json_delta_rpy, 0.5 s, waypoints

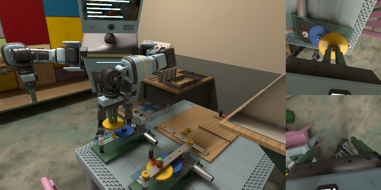R 394 -389 932, 1 0 -100, -81 -58 -1, 110. L 566 31 882, 0 0 -100, 61 -79 0, 14. Base. Camera 1263 96 1308, -91 9 -40, 9 100 2

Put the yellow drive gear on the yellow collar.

{"right": {"position": {"x": -0.1, "y": 0.0, "z": 0.0}}, "left": {"position": {"x": -0.4, "y": 1.3, "z": -9.2}, "grip": 0.08}, "base": {"forward": -0.1, "left": 0.1, "turn_left": 0.0}}
